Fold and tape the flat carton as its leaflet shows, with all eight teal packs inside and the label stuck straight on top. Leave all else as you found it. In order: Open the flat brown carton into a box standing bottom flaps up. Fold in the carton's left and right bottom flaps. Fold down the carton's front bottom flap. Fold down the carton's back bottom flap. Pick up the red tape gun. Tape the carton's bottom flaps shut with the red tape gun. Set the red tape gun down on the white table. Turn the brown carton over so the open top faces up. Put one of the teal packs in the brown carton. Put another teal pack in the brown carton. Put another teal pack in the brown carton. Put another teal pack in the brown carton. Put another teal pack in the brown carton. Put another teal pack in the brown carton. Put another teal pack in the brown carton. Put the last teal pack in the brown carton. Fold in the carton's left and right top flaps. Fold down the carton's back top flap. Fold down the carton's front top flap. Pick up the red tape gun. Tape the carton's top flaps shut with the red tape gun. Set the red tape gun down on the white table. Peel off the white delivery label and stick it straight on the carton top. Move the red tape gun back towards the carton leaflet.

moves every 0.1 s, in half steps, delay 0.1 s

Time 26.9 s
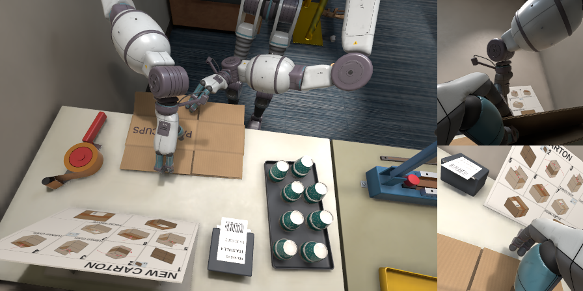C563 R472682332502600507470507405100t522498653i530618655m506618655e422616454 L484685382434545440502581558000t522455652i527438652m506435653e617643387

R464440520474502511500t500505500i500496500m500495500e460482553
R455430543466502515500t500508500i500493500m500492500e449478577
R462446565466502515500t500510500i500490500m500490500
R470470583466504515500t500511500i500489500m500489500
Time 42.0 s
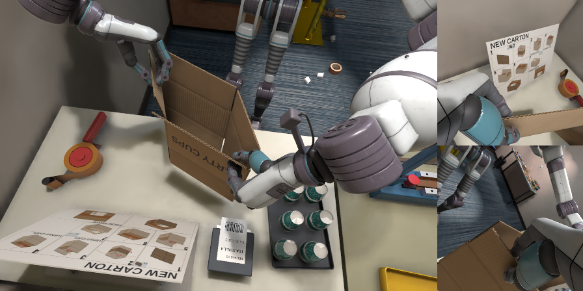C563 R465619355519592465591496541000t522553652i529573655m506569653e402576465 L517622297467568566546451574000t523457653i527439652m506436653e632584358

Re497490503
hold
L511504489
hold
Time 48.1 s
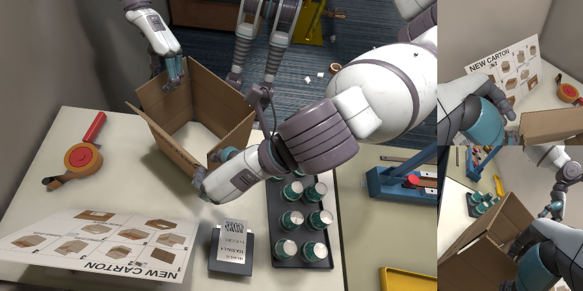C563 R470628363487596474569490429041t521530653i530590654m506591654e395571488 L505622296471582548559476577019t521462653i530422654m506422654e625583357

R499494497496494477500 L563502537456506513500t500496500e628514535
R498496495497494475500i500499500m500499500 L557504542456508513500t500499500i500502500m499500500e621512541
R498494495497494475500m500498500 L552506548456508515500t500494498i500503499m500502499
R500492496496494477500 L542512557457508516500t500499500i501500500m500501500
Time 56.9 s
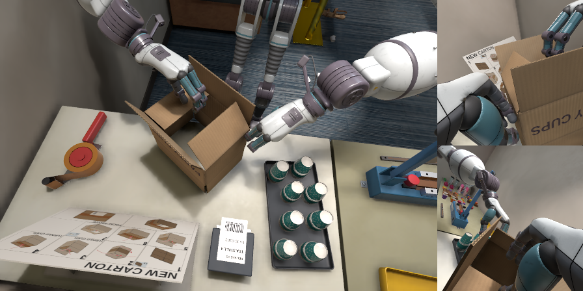C563 R489635349534589468564453439050t521523653i530593654m506594654e399586479 L535649330466593515570514570010t521458653i530427655m506426655e679596381

R482510480500506500500 Li501498500
R486516482
R495522491e503506497
R501518498t498498500e503504499
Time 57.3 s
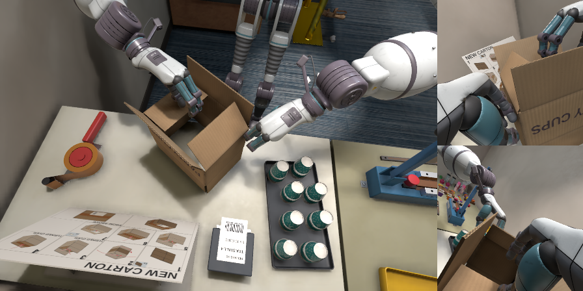C563 R486637347533589468563454437049t523524653i530593654m506594654e399587478 L535649330467593515570514570011t521458653i530426654m506426655e679596381

R500508500e500502500
Re500504500 Li500500501
hold
Rt499497500 Li499500500
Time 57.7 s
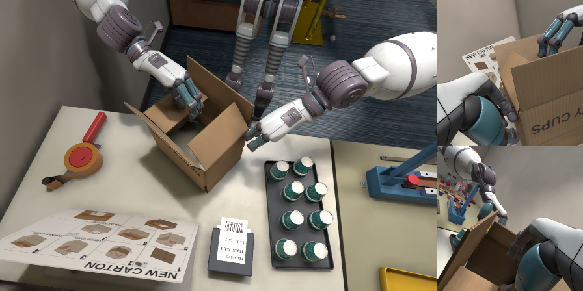C563 R486638347533589468563454437049t522524653i530593654m506594654e400587478 L535649330467593515570514570011t521458653i530426655m506426655e679596381

Li499500500
L501496498i499500500
Rt498496501 L503466488500498500500i500501500
L501434477500496500500
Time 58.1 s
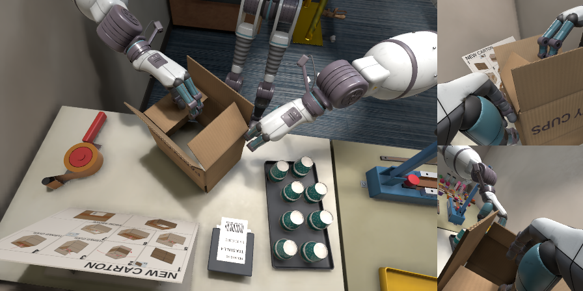C563 R486638347533589467563454437049t522524653i530593654m506594654e400587478 L535648330467593515570514570011t521458653i529426655m506426655e679596381

Rt498496501 L483418478
Rt498496500 L461424485e467474470
Rt499496500 L436438488
L420452486497500501500
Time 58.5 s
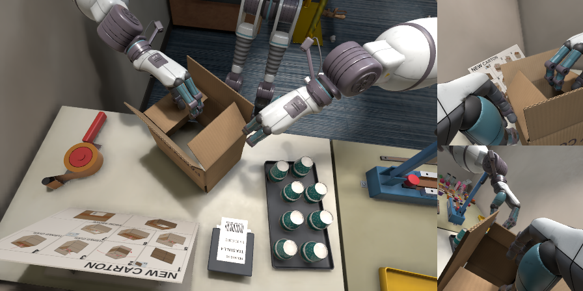C563 R486638347533589467563454438049t521523653i530593654m506594654e400587478 L530632326466593515569514571010t521458653i530427655m506426655e676591377

L411470491491500507500
L415484499485500511500
L438504510490500509500
L463518518e476518495
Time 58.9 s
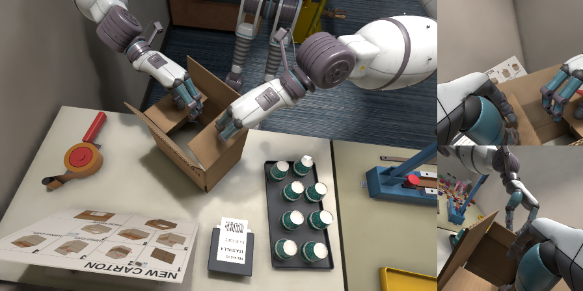C563 R486638346533589467563454437050t521523653i530593654m506594654e400587478 L512626324462592509568521570010t521457653i530427655m506426655e663593370

L480528518504500501500e486512497
L483530515504500500500
L485534511507500498500t501500500
Rt500497500 L486532509505500498500
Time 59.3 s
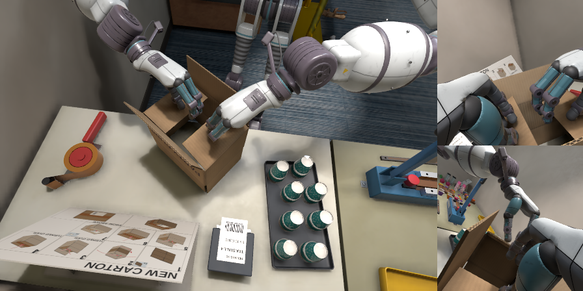C563 R486638347533589467563454437051t520522653i530593654m506594654e400587478 L508632328462592511568520570010t520457653i530427655m506426655e659596369

L491532507505500498500
L493532506505500498500t502501501
R496506499 L497530503507500498500
R493510497500498500500 L497528501505500498500
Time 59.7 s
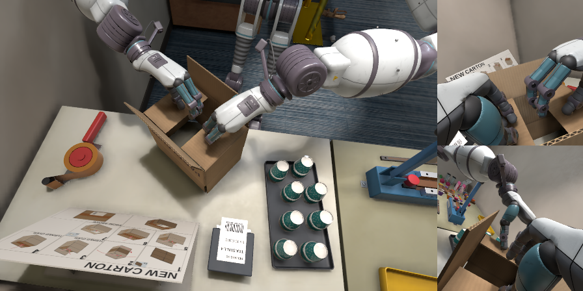C563 R486638347533589467563454438051t521522653i530593654m506594654e400587478 L506638329463592515569516571009t521456653i530427655m506427654e656598369

R494510498t500497500 L497520501503500497500
R496506499 Lt499500500
hold
Rt499498501 Lm500500501
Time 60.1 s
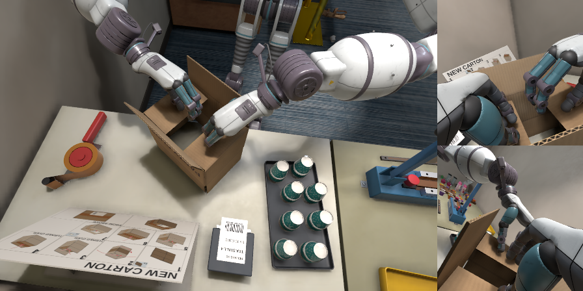C563 R486639346533589468563454438050t522523653i530593654m506594654e400588478 L506640329464592517569514571010t522458654i530427655m506427654e655599369

R498498499 L501498498
R495474502 L497478490495500502500
R489446506e491470512 L499452480490500505500
R480432518t499497500e486462525 L513436473487500506500
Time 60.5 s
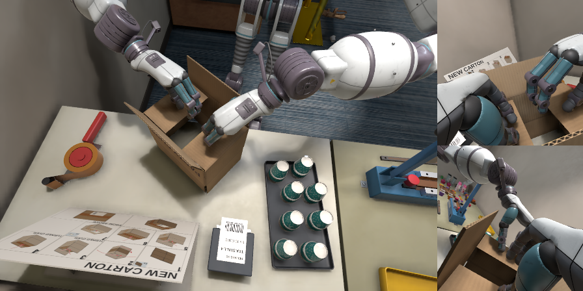C563 R485636347533589468563454438050t522523654i530593654m506594654e400588478 L506637328463592514569516571010t521458654i530427655m506428654e655599369

R475434525e486462531 L529434469489500506500t500496500i500503500m500502500
R485442505510500508500t499500499e493454495 L543440472500502506500t500493500i500506500m500506500
R501440477517500517500t500502499 L547438473510502508500i500506500
R507462471516500515500 L533462481512502507500t500494499i500506499m500506499
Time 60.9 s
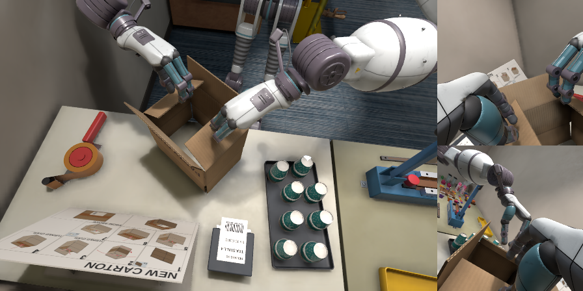C563 R481622349530591471565458436052t521521653i530593654m506593654e397579482 L512623323459591511568522569002t521453654i530431655m506431655e660593369

Lt500495498m500502499
Lt501486496i500509497m500504498
L494496504t502478491i499515494m500506497
Lt502484494i499511495m500504498
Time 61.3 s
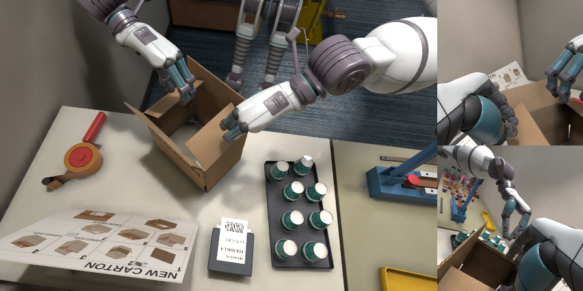C563 R482620346526594476566465434050t521522653i530593654m506594654e398574475 L515621321457589515568521570000t521447653i530434655m506435653e663591370

Lt501493498i500507498m500501500
R505500498 Lt501501500i501502500m500498501
L503502497
Li500502499
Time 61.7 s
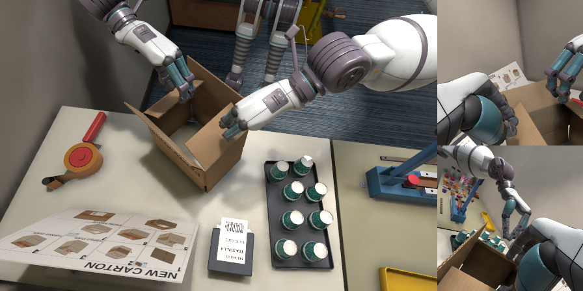C563 R482619346526593475566464434050t521522653i530593654m506594654e398574476 L515620321457589515568521570000t521448653i530434655m506436654e663591370

L499500502
R499500502
hold
Rt500498501i500504500
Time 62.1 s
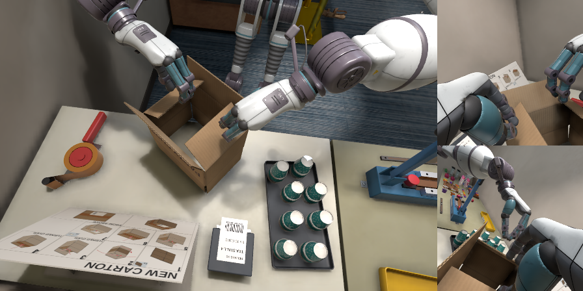C563 R482619346526593475566464434050t521522653i530593654m506594654e398574475 L515620321458589515568521570000t521449653i530434655m506435654e664591370

Rt500483502i500521498m500512500
Rt499460496i500545490m500531496
Rt500446484i500553482m500551487 Lt501498499
Rt499452478i500543479m500552479
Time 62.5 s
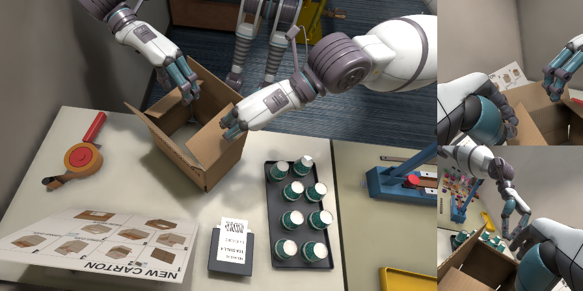C563 R482619346526593475566464434105t521495653i530626650m506615653e398574475 L515620321457589515568521570000t521449653i530434655m506435654e664591370

Rt499471480i500525484
Rt501488489m500517489
Rt501496495
Rm500502498
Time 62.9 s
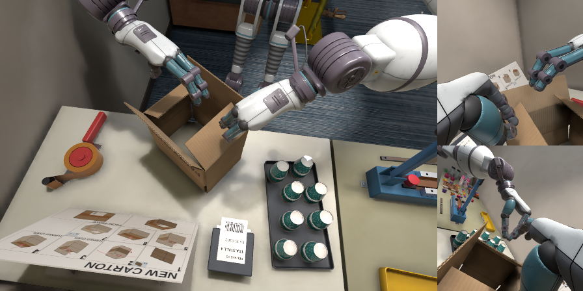C563 R482619346526593475566464434119t521456631i530660630m506659633e398574475 L515620321457589515568521570000t521449652i530434655m506435654e664591370

R503504488504500506500t500507507i500496504m500496504 L506488511496498499500e510486502
R508512469514500514500t500512511i500493507m500492508 L515464532488496497500i500502499
R514516454522500521500i500490509m500489510 L523448552482496497500t501497500
R514520448525500525500t500505504i500495505m500495505 L526454564482494497500
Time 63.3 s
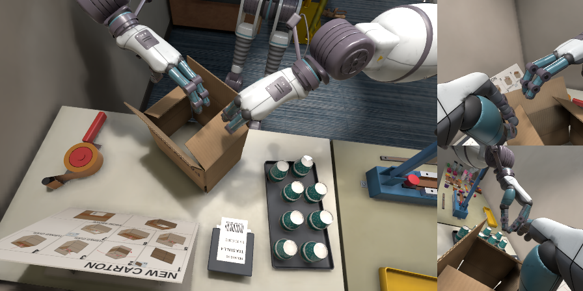C563 R482621343520596481568472432119t521464639i530655635m506654638e400572471 L517615325458590509567524570000t521449652i530434654m506435654e666589371

R514520448524500527500i500495504m500496503 L526464570481494499500
R512518449522500526500i500497503e545462408 L520476576481494499500
R507532460518500520500t500498498i500498501m500500499e539476427 L517488582480496496500
R500558478508500512500t500498498i500501499m500502498e523506462 L515494583480496496500
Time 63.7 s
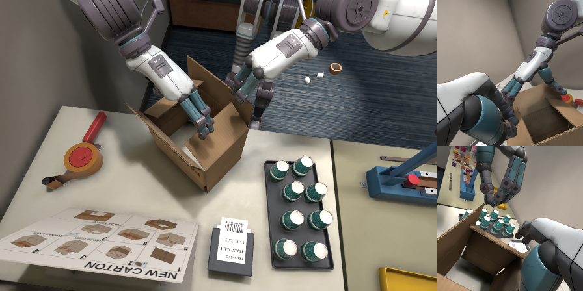C563 R484626333503600498571497430119t521467641i530649641m506649642e408566451 L522609339459591495564533569000t521448653i531434655m506435654e674588375

R496580494e509530488 L514498585482496497500
R494582498e503536497 L510502585483494495500
R496570499e503532499 L499512575481494495500
R498558499t500499500e503526499 L479534558482494497500
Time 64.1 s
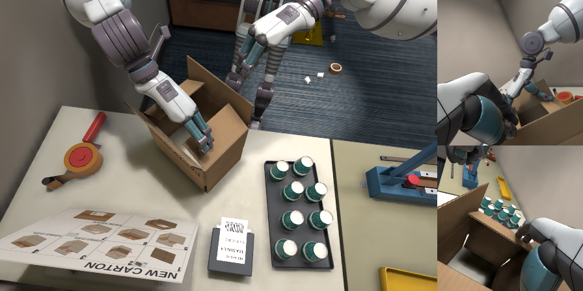C563 R483640331500600500571500430119t521465639i530650639m506651640e411570446 L525608356462590480562541566000t521448653i531434655m506435654e677590378

R498544499t500503502i500497502m500498501 L461554539482494497500
R496530499t500505503i500496502m500497502 L451564520482494497500e434564487
Ri500496502m500497502 L444552495484496498500e437548486
Rt500506503i500497501m500496502 L440528466
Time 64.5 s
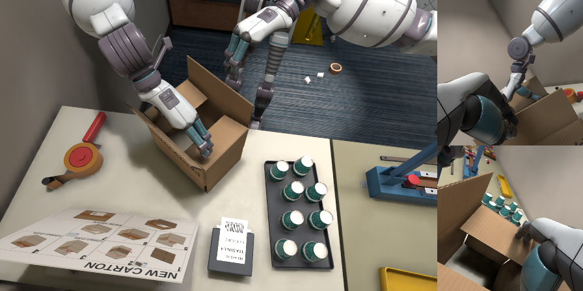C563 R483646330500600499571500430119t521465639i530647641m506652639e412573445 L517619363464587466560549563000t521448653i531434655m506435654e667602376

Rt500507504i500498501 L444514450
Rt500507504i500498501 L455514450
L464524460497500501500
Ri500498501 L469532464m500499501
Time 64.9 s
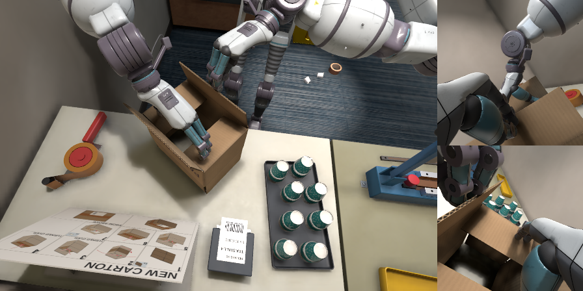C563 R483646330500600499571500430119t520466640i530646642m506651639e412573445 L507622354465586464560550562000t521448653i530435654m506436653e656606372

R502512501i500499501 L474540468499500502500t501498499e483516500
Rt502505503 L477544472
Rt502503502i500501500m500498502 L482546480499500502500i500501500
Rt502502501i500502499 L491542486
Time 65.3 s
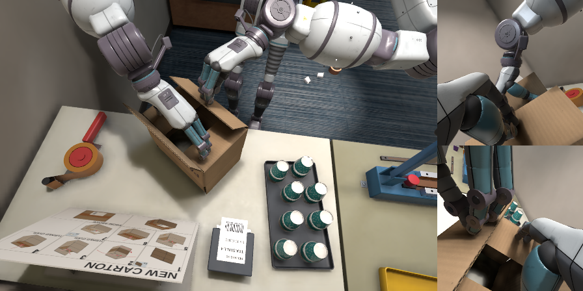C563 R483646331500600500571500430119t520466640i529645642m505651640e412573445 L501629349464586463560552561000t521449653i530435654m506435654e652609372

Rt502502501m500499501 L498540493
Rt502501501i500502499 L501536496t501495498i499506498m500502499
Ri500502499 L501534498499500502500t502485495i499513495m501505498
Rt501500500m500500501 L501530498t503476490i498520492m501508496
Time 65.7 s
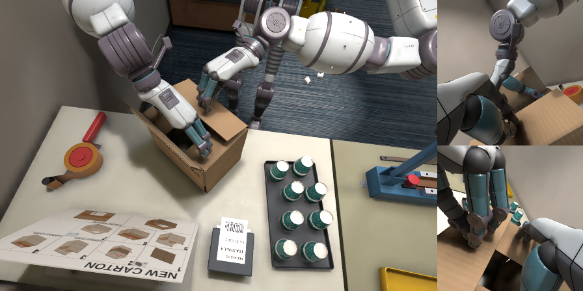C563 R483646331500600500572500430119t521466640i530648641m506651640e412573445 L501635348463585462559553561000t521445651i531433655m506435654e652614374

L501522496500500500500t504477490i498521491m501508496
Ri500501499 L501514496t504478490
Le501494496
Lt504481491i502519492m500507496
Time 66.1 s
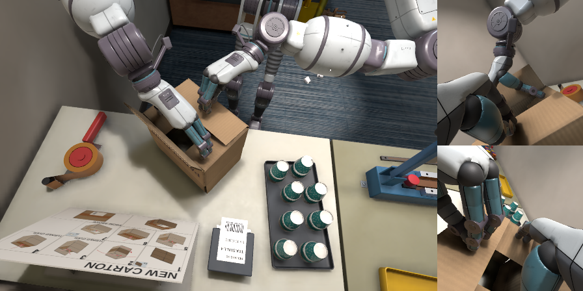C563 R483646331500600499572500430119t521465640i530649640m506651640e412573445 L500638349462585462559553560000t520443651i527432655m506436654e652616376

Lt503489495i503514495m499504498
Lt502496497i501509497m499501499
R498502499 Lt500504500i499503499m500499501
R500456500503500497500 Lt500506501i499501500m500498501
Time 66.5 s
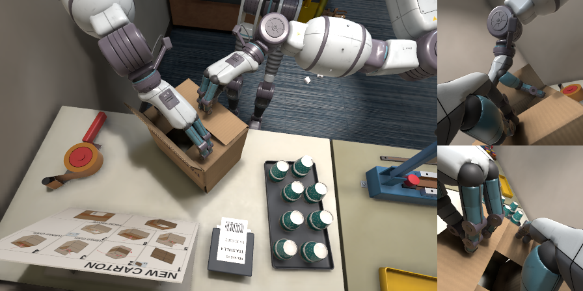C563 R483646331500600499572500430119t521465640i530650640m506650641e412573445 L501638348463585462559553561000t521443650i532433655m505436654e652615375

R500406500507500494500e497460501 Lt500501500i500504499m501500500
R496372494507500492500e499446497 Lt501490496i499511496m500504498
R487374484507500492500t500499500i500501500e504450489 Lt502480490i499518492m501508496
R457418455509500493500e518478471 Lt502480490
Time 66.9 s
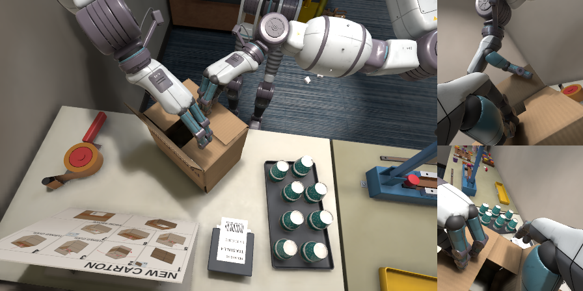C563 R483626330504600503572499430119t521466640i530650640m506651641e411566446 L501638348462585462559553561000t521444650i532434655m505436654e652615375

R427460422509500493500t500499499m500500499e534498451 Lt501488494i498511495m500504498
R411496403509500493500e546514437 Lt503484492i495511494m500507496
R415524409507500492500e552524432 Lt503483493
R449572444507500494500e540542451 Lt504483493i496512494m501506497
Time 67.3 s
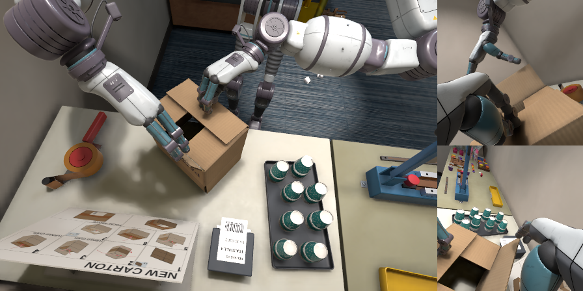C563 R469618315509599509572500430119t521464639i530651640m506651640e417564437 L501638348463585462559553561000t519440648i534439653m504437652e652615375

R489596485506500496500e521548480 Li496513494
R526564527e493530512 Lt505483493
R542496546e471496536 Lm502507497
R545462550e468476539 Lt503489496i496510496m502505498
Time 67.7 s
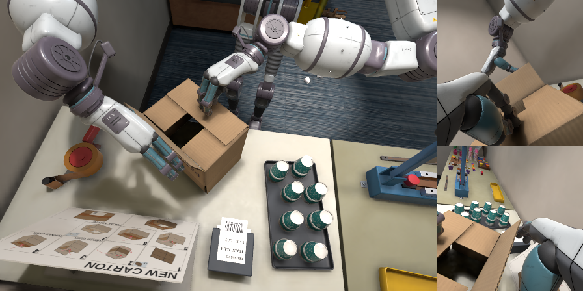C563 R468631314512598513572500430119t521465639i530650640m506651640e422573432 L501639348463585462559553561000t520439648i534438653m504436653e652616375

R542486546e475488531 Lt502496498i497506498m501503499
R540502539e480498524 Lt501503501i497502500m500501501
R536508535i502499500e482500523 Li498503499m500501500
R536516535i503499500e486504520 Lt503492497i498511496m501505498
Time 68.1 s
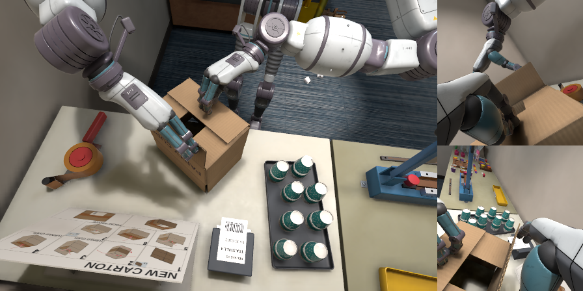C563 R477627323512599512571500430119t521465639i528651639m506651640e416569439 L501638348463585462559553561000t519440649i532435655m505435654e652615375

R533522537e489508517 Lt505482492i498518492m501508496
R532530534i504498501e492510514
R529538531 Lt504482492i495515493m501508496
R525546525i504497502 Lt504484493i494508496
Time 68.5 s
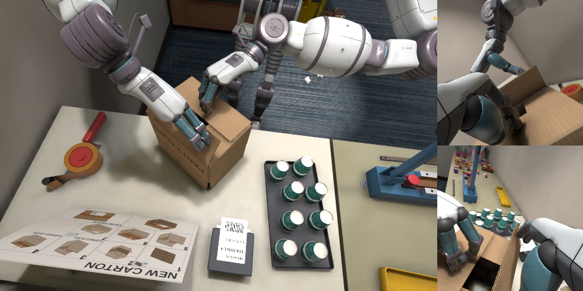C563 R483631330513599511571499430119t521465639i529652638m506651640e413570443 L501638348463585462559553561000t521437648i535444652m505435654e652615375

R521554519i504496503 Li494508495
R513552511 Li496511494
R508548507i501496503
R503538503
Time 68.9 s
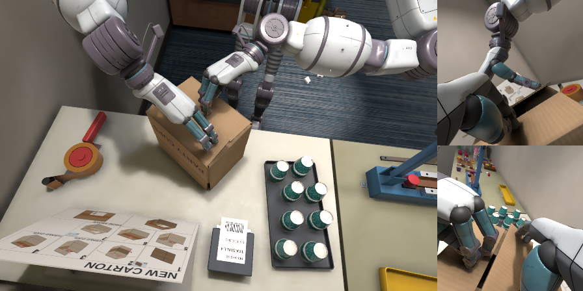C563 R487639334512598512571500430119t522464639i532651639m506651640e413574445 L501638348463585462559553561000t518436648i530440653m505434654e652615375

R501530503i499498501m500500501 L501504498t506488494i500511495m502509496
R500522500i498501499e502502494 Lt504495498i500506498m501506498
Rt499501501i498502499m500499502 Lt503502500i500501500m501504499
Lt501510502i500496502m500501500
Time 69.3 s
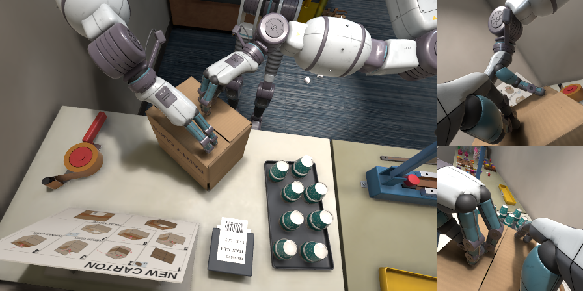C563 R487642334513599510571498430119t522464639i531649640m506652639e412576445 L501638348463585462559553561000t519436648i532440653m505434655e652615375

Rt498500500m500499503 Lt500511502i501495502m500500501
R501510498 L503500499i501495503
R506492502 L510486506t500510503i502494503
R507470505 L518468515t499510503
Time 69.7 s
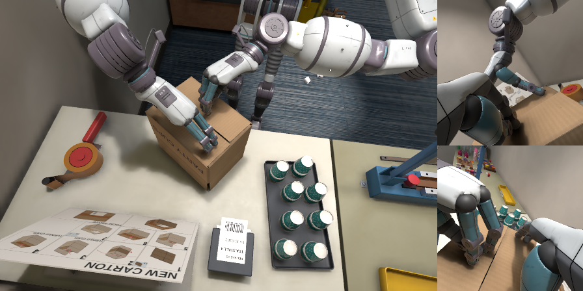C563 R487642334513599510571498430119t521464639i530650640m505651640e412575446 L501638349463585462559553561000t518439647i532441654m504434655e652615375

R498456495 L522462521t499509502i502493502m499498501
R486456482t501500500m501499501 L522466521t498509502i502493502
R476468473m501500499e510482485 L523474524t498509502i503492502
R468468472t502502501i500497502m500496502e508482486 L525474525t499508502i504490503m499499501
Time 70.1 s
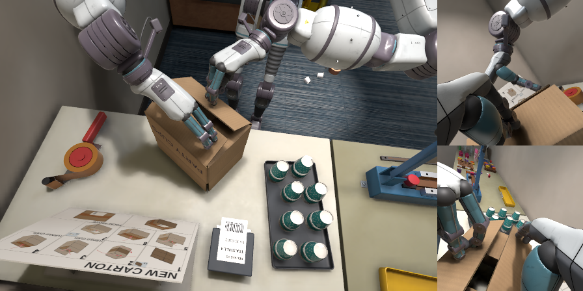C563 R486634333512599512572500430119t520464639i530650640m506651642e412572444 L505631353463585462559553561000t516444648i533440654m503433656e655613375

R464436488t501506504i500494505m500493505e497468501 L519470518t500515503i504485503m500489502
R460410514t501510506i500491507m500490507e482460523 L510466513t501533504i501467505m500471502
R444412551494498504500t501511506i500489507m500489507e461460560 L501458509t502544502i500457502m499460500
R427452583491494507500t501508504i500493504m500494503e448478594 L496462509501500498500t502535500i499466500m502470498
